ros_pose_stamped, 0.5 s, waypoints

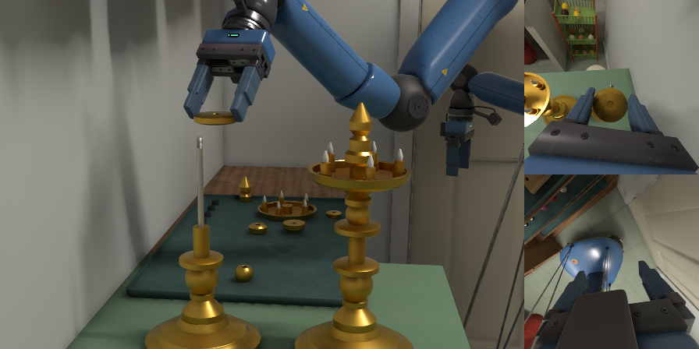R 272 -215 843, 0 0 -100, 0 -100 0, 94. L 353 774 1102, -8 70 -71, 99 11 0, 59. Base. Camera -180 1589 1230, 48 -85 -22, -87 -49 0
right_pose: {position: {x: 0.2720, y: -0.2150, z: 0.8428}, orientation: {x: 1.000, y: 0.000, z: 0.000, w: 0.000}}
right_gripper: {position: 0.0940}
left_pose: {position: {x: 0.3533, y: 0.7738, z: 1.1019}, orientation: {x: -0.617, y: -0.688, z: -0.254, w: 0.285}}
left_gripper: {position: 0.0588}
base: {forward: 0.0000, left: 0.0000, turn_left: 0.000}

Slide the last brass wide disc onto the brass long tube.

right_pose: {position: {x: 0.2720, y: -0.2153, z: 0.8429}, orientation: {x: 1.000, y: 0.000, z: 0.000, w: 0.000}}
left_pose: {position: {x: 0.3531, y: 0.7725, z: 1.1026}, orientation: {x: -0.617, y: -0.688, z: -0.255, w: 0.286}}
left_gripper: {position: 0.0477}
